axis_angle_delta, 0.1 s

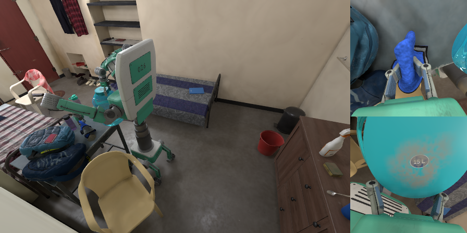R 302 3 1076, 1 0 -100, 42 -91 0, 93. L 446 297 852, 5 -1 -100, -18 -98 0, 11. Base. Camera -871 878 1867, 35 -67 -66, -90 -43 -4

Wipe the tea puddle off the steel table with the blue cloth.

right position: 0.3 0.1 -0.7; rotation: -0.52 0.81 0.27 0.7; gripper: 8.8
left position: -4.8 2.7 0.4; rotation: 0.14 0.91 0.39 3.9; gripper: 0.6
base: 0.0 0.0 0.0
